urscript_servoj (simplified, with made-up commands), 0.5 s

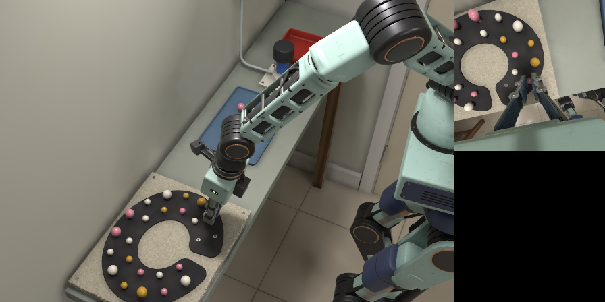R joints -59 44 -27 107 24 25 24, 469 279 42, 21 -2 -98, -11 -99 0, 12. Torso joints 391. Base. Camera 164 1004 1108, 24 -63 -74, -94 -35 0
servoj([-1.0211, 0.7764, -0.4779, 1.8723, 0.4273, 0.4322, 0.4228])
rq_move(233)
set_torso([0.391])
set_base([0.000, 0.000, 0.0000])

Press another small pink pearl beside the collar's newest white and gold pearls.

servoj([-1.0199, 0.7730, -0.4786, 1.8709, 0.4252, 0.4391, 0.4228])
rq_move(201)
